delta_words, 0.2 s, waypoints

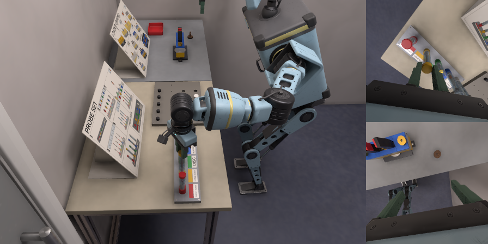R 109 717 1680, 0 100 0, -2 0 100, 110. L -5 790 646, 0 100 0, -54 0 84, 25. Base. Camera 935, 0 70 71, 100 0 0

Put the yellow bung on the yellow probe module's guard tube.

R right 0 L down 1 near 1 open 14 B500500500
